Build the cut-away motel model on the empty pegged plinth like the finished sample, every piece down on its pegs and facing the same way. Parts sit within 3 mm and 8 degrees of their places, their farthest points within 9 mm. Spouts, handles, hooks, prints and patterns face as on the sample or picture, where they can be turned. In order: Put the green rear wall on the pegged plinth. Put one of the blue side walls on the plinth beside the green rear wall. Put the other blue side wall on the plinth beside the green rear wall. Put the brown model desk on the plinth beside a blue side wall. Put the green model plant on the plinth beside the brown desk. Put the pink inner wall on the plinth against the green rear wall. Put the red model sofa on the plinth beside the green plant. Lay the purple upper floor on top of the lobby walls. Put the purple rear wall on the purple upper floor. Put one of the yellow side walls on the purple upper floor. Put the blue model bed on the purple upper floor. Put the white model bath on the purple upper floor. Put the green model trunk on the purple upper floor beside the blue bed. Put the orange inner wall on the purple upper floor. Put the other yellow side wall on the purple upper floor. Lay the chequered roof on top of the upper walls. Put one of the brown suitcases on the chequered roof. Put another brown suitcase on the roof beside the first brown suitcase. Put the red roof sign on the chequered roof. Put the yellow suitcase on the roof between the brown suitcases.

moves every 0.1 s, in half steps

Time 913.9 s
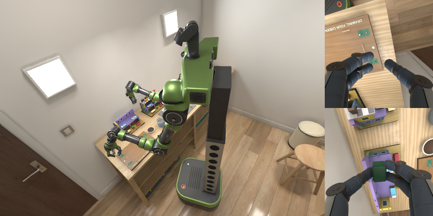C541 R387730543500600501568500427014t500485644i512516646m488515645e481702511 L371749405501600501413501451019t500519645i512483647m488483647e468715397

B501530544
B501523533
B501514521
B501506509
R502500506498498500500
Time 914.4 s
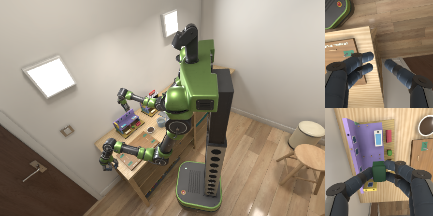C541 R375730522500600501574500433014t500485644i512516646m488515645e469702495 L371749383500600501418501443019t500519645i512483647m488483647e468715380

R504500506
hold
hold
hold
R492504482500500498500
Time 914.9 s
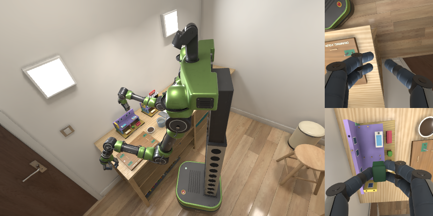C541 R376730523500600500575500434014t500485644i512516646m488515645e469701495 L371748383500600500417500444019t500519645i512483647m488483647e468715381

R484516474498498496500
R478546470498498494500
R480574472498498494500
R486600476498500494500
R490610482
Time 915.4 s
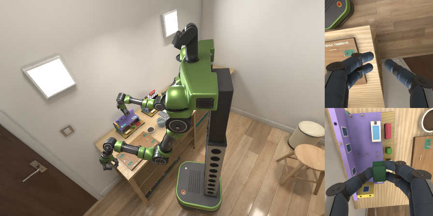C541 R371743517505600499575495434014t500485644i512516646m488515645e467700493 L371748383500600500417500444019t500519645i512483647m488483647e468715381

R496610490
R500604494
R502586498
R502564498
R502536500
